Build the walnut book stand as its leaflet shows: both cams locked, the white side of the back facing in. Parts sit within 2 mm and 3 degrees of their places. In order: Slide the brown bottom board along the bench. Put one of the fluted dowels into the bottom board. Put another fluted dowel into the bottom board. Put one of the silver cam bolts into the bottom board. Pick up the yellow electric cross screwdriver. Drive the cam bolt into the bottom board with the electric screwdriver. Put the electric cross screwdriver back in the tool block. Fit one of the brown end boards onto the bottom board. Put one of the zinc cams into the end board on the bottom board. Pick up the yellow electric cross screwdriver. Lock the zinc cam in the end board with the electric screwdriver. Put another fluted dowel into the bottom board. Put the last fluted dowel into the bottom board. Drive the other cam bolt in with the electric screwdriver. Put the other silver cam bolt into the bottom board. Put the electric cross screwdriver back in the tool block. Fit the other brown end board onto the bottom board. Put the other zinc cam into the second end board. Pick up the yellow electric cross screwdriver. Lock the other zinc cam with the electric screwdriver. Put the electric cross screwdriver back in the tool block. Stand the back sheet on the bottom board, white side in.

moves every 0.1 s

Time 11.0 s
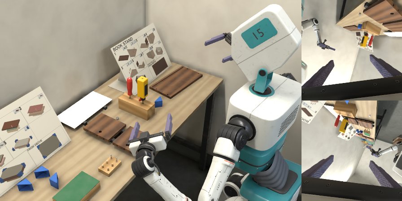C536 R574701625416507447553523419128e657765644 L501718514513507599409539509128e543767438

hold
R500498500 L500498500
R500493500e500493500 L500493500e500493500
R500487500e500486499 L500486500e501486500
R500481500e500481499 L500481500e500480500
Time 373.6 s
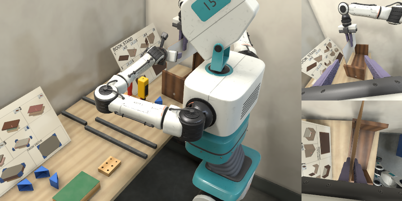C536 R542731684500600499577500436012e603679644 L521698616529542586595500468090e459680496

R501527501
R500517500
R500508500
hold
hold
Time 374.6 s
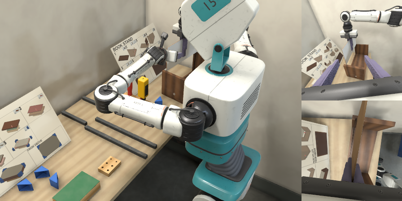C536 R542739684500600500577500436002e605682644 L521698615529542586595500468090e459680496

hold
hold
hold
R498498502500500498500
R497497503499500496500
R498498502499500496500
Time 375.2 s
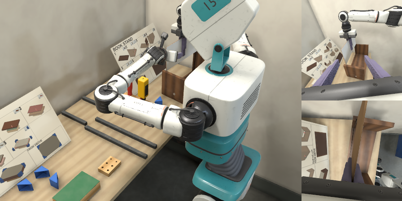C536 R541738685503600498577496436003e602681644 L521698615529542586595500468090e459680496

R499499501499500497500
R499499502
R498500502
R498500502
R498500502
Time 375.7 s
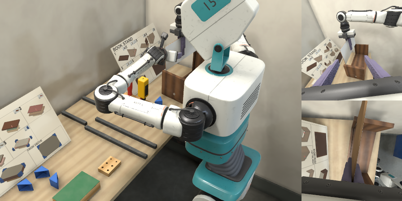C536 R540738685505600498577494436003e598681644 L521698615529542586595500468090e459680496

R498500502501501500500
hold
R500501500503501502500
R501503498505500504500
R501502497
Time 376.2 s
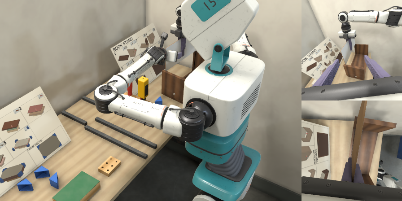C536 R541739685502600503577500436003e602681644 L521698615529542586595500468090e459680496

R500500497
R498500497
R498500498
hold
R499499499
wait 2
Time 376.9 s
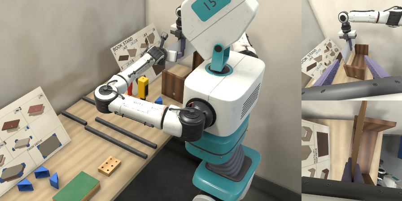C536 R540739684502600502577500436003e602682644 L521698616529542586595500468090e459680496

R501500499498501500500
R502501500497501499500
hold
R501501501499500500500
R500501501
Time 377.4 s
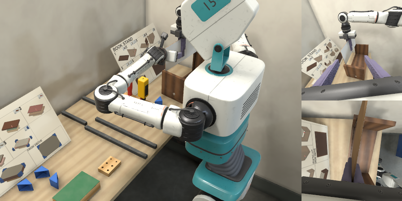C536 R540740684503600499576497435003e601682644 L521698615529542586595500468090e459680496

R500501501500499500500
R499501501
R498500501499498501500
Re498495500
R498500502500498501500
